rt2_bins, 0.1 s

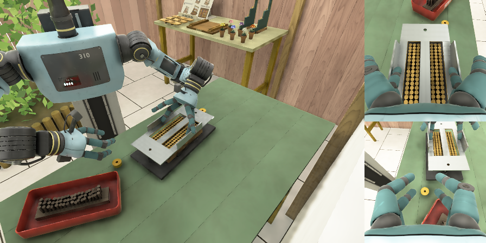R 409 33 133, -38 69 -62, 88 48 0, 39, tips 19 -27 131, 19 28 131, -19 28 131, -19 -28 131. L 375 268 100, 35 -65 -67, -88 -48 1, 112, tips 19 91 115, 19 -94 113, -19 -61 133, -19 60 133. Base. Camera 916 107 582, -72 26 -64, 36 93 -3

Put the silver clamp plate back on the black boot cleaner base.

0 128 128 128 128 128 128 166 128 128 128 128 128 128 128 128 128 128 128 128 128 128 126 128 128 128 0 128 128 128 128 128 128 128 128 128 128 128 128 128 128 128
